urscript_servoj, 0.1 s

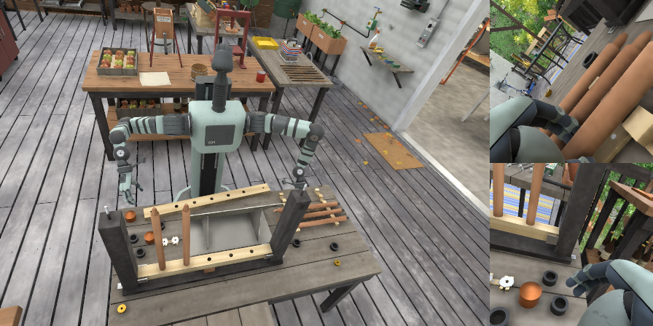R joints 123 135 76 137 68 4 -54, 301 -399 821, 20 44 -87, 91 -42 0, 65, tips 13 0 104, 20 78 105, 5 78 105, -8 34 55. L joints 114 53 -29 112 -58 29 -75, 387 430 673, 25 1 -97, -97 0 -25, 20, tips 13 -23 104, 20 -55 105, 5 -55 105, -8 -34 50. Torso joints 610. Base. Camera 1131 -265 1814, -67 29 -68, 26 95 15
servoj([2.1468, 2.3636, 1.3345, 2.3901, 1.1861, 0.0662, -0.9472]) # right
rq_move(49) # right
set_thumb([0.013, 0.000, 0.104]) # right
set_index([0.020, 0.078, 0.105]) # right
set_middle([0.005, 0.078, 0.105]) # right
set_ring([-0.008, 0.034, 0.055]) # right
servoj([1.9930, 0.9207, -0.5007, 1.9531, -1.0165, 0.5094, -1.3147]) # left
rq_move(193) # left
set_thumb([0.013, -0.023, 0.104]) # left
set_index([0.020, -0.055, 0.105]) # left
set_middle([0.005, -0.055, 0.105]) # left
set_ring([-0.008, -0.034, 0.050]) # left
set_torso([0.610])
set_base([0.000, 0.000, 0.0000])

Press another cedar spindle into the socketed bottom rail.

servoj([2.1469, 2.3639, 1.3338, 2.3890, 1.1857, 0.0661, -0.9485]) # right
rq_move(47) # right
set_thumb([0.013, 0.001, 0.104]) # right
set_index([0.020, 0.079, 0.105]) # right
servoj([2.1214, 0.8598, -0.6188, 2.0263, -1.0261, 0.4916, -1.2837]) # left
rq_move(240) # left
set_thumb([0.015, -0.048, 0.094]) # left
set_index([0.018, -0.042, 0.101]) # left
set_middle([0.005, -0.042, 0.100]) # left
set_ring([-0.008, -0.034, 0.049]) # left
